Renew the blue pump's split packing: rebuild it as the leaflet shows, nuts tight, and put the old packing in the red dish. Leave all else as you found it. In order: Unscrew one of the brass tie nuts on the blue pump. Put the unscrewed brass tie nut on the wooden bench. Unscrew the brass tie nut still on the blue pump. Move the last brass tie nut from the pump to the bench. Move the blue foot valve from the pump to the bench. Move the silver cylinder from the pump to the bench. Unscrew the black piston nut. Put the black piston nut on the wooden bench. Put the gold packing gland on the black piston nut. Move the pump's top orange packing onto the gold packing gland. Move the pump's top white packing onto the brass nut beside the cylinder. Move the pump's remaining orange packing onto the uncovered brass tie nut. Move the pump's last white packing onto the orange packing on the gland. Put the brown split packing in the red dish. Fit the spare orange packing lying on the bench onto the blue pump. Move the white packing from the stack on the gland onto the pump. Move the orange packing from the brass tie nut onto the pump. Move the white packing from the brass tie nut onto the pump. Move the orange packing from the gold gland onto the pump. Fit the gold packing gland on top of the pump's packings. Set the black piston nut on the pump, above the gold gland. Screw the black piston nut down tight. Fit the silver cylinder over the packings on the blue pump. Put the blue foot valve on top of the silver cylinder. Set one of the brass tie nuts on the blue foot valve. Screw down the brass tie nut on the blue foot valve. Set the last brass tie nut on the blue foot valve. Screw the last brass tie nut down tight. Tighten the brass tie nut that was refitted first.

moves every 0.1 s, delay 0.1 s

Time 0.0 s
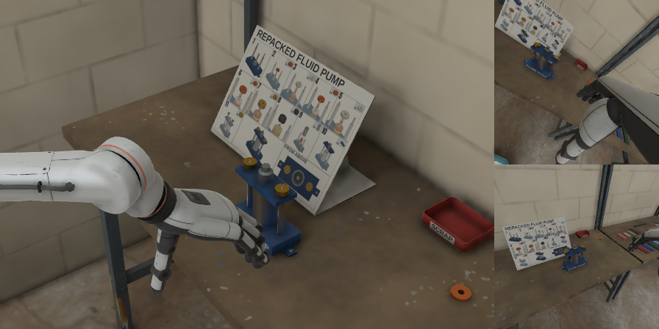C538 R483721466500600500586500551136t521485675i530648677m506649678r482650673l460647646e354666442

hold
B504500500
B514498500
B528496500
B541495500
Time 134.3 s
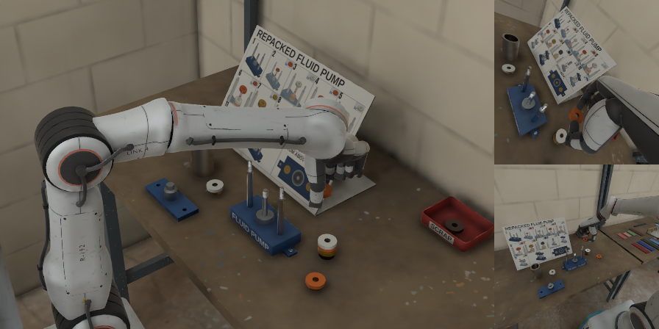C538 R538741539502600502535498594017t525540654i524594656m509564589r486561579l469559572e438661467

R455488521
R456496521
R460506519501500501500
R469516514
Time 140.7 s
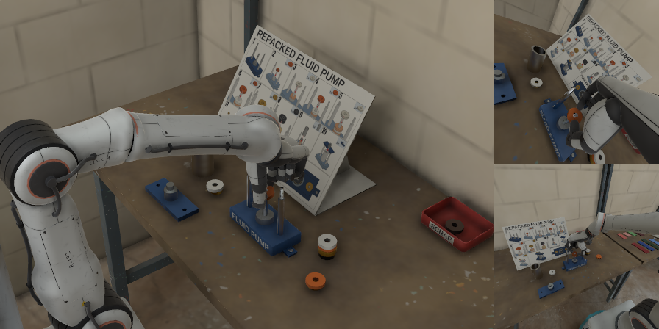C538 R513754552501600502535497594016t524541655i524592657m509564589r486561579l469559572e425661459

hold
hold
R499507499
R499514499
R499519499
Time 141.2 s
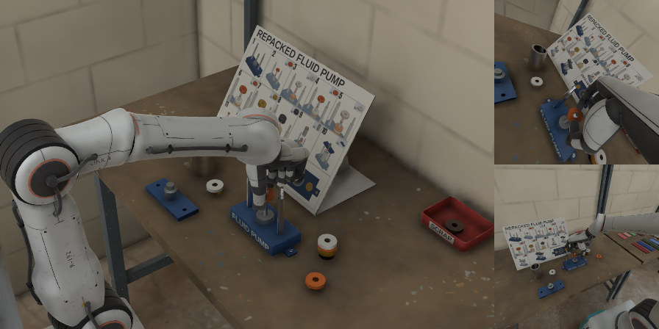C538 R513756552501600502535497594016t524541655i524592657m509564589r486561579l469559572e426661459

R499520499
R499520499
R499518499
R499514499
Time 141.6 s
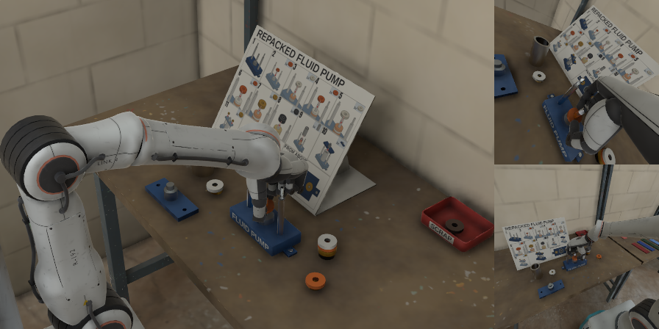C538 R513763552501600502535498594016t524541655i524592657m509564589r486561579l469559572e428661461

R499510499
R499505499
hold
hold
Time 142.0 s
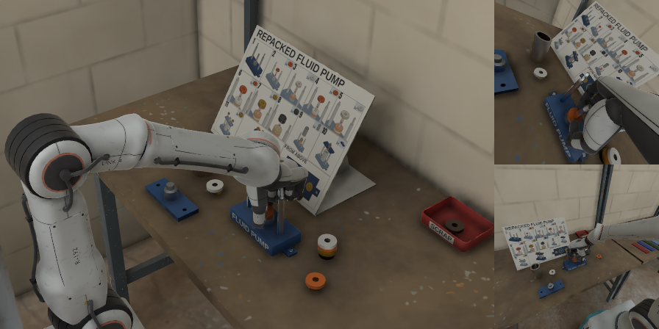C538 R513767552501600502535498594016t524541655i524592657m509564589r486561579l469559572e430661462

Rt501505498i501495498
Rt500499500i500499500
Ri500501500
Rt500498500i500502500
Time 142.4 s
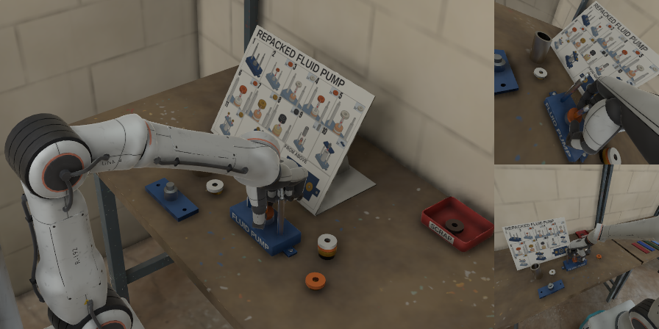C538 R513767552501600502535498594016t524541655i524593657m509564589r486561579l469559572e430661462

Rt500497500i500502500
Rt500497500i500503500
Rt499494500i499506499m500499506r500497504l501498505
Rm500499508r500496505l500498505
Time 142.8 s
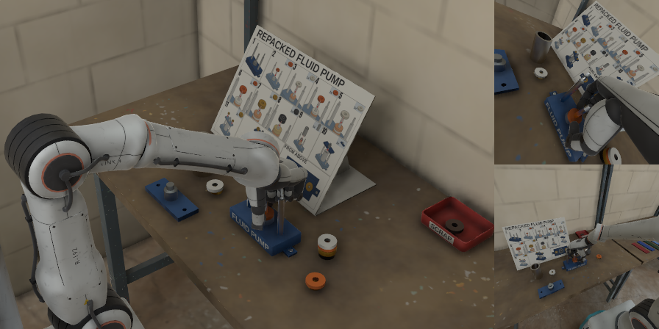C538 R512768552501600502535498594021t524538655i524596657m509564589r486561579l469559572e430661462

Rt500497500m500500508r500498508l501498508
Rm500500509r500499505l501499506
Rm500499508l501499506
Rr500500503l500500503
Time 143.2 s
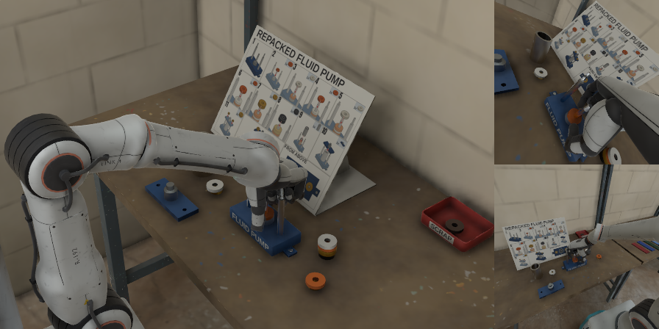C538 R513768552501600502535497594027t523533655i523601656m509562601r486557588l470556581e430661462

Rm500500502r500500503l500500502
Rm500500501r500500503l501500501
Rr500500503
hold
R500494499
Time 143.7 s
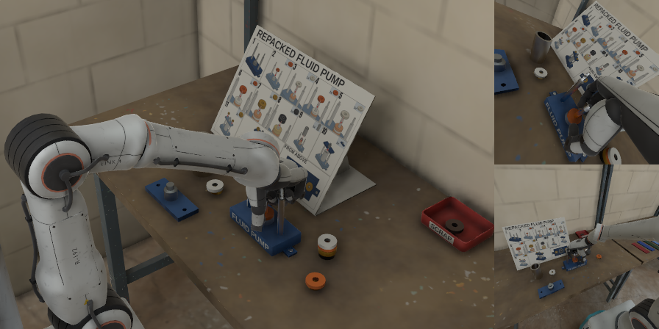C538 R513768552501600502535497594027t524533655i523601656m509562605r486557592l470556584e430661462

R500484499
R500472499
R499463500
R500458500
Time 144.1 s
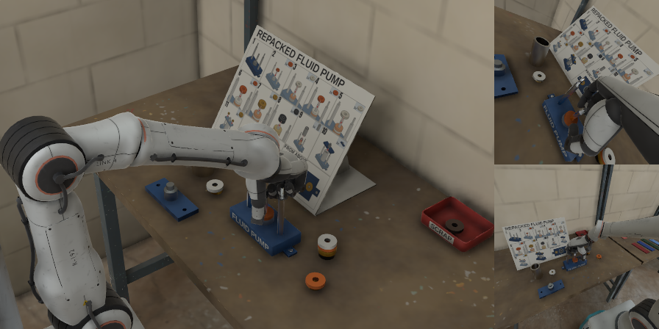C538 R513763552501600503535497594027t524533655i523601656m509562605r486557593l470556584e427661461

R500458499
R500461499
R500469499
R500480500
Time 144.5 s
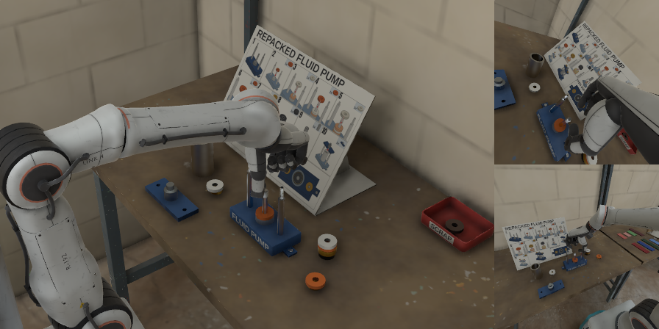C538 R513743552501600503535497594027t523533655i523601656m509562605r486557593l470556584e423662457

R500491500
hold
R500500499
hold
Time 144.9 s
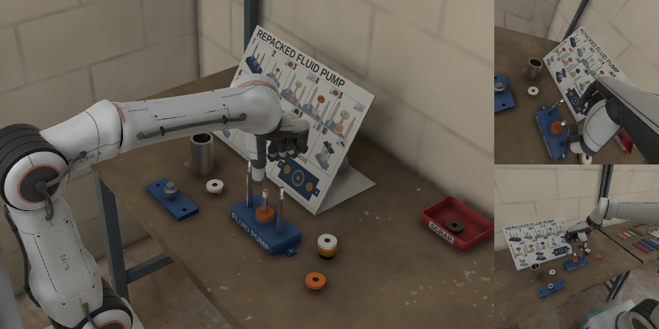C538 R513738552501600502535497594027t523533655i523601656m509562605r486557593l470556584e423662457

Rt500499501i500501503m500500501
Rt500492511i500511514m499501517
Rt500475521i504529521m498513545
Rt502463518i504539515m499554564
Rt500462507i508531504m501582549
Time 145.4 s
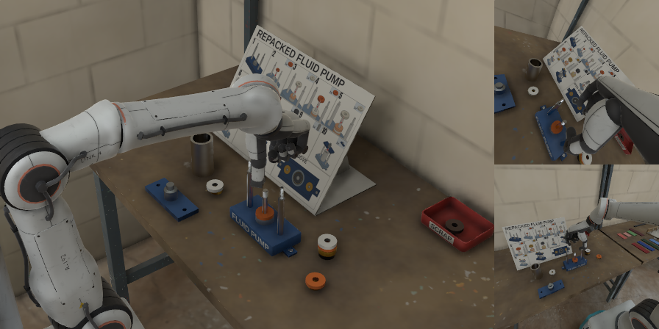C538 R513738552501600502535497594047t524522668i524617673m508563629r486557593l470556584e423662457

Rt497478500i508515499m502558521
Rt497491498m502532502
Ri502501500m501513500
hold
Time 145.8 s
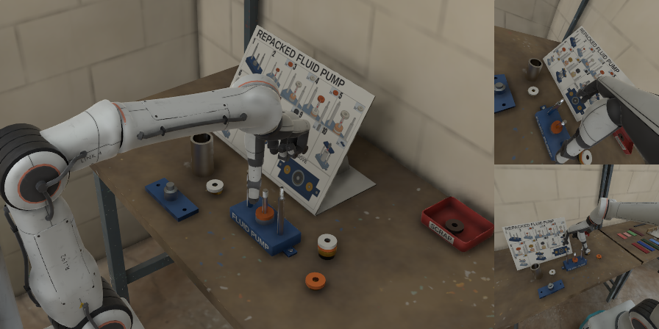C538 R513738552501600502535497594136t522485675i533648677m509641678r486557593l470556584e423662457

R500498499t500505502i500498501m500497500
R504490497t500510502i500491501m500489500
R510482494500501500500t500515501i500488501m500489500
R522484487500502500500t500512500i500490500m500489500
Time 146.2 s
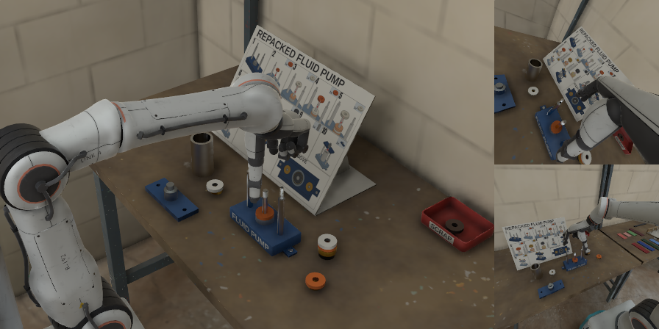C538 R513736552501600502535497594132t521490677i534643679m509643678r486557593l470556584e423662457

R533492479500502500500t500509499i500491499m500489499
R538505476500502500500t500510500i500490500m500489500
R538516476500502500500t500512500i500490500m500488500
R536527478499502500500t500512500i500489500m500488500
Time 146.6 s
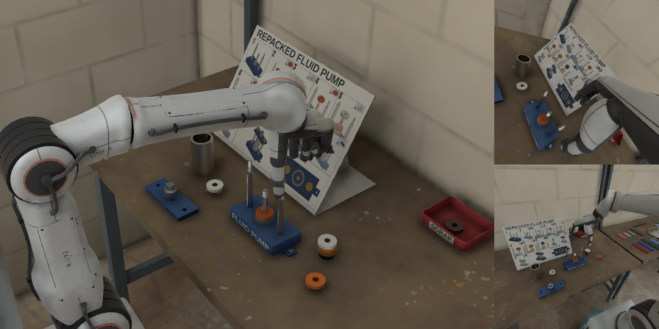C538 R526733544501600503537497593101t522506677i533629678m509628678r486557593l470556584e427661461

R532533480499503500500t500510500i500490500m500488500
R526535484t500509500i500489500m500488500
R520535487500502499500t500509500i500488500m500488500
R513533491t500509500i500489500m500495500
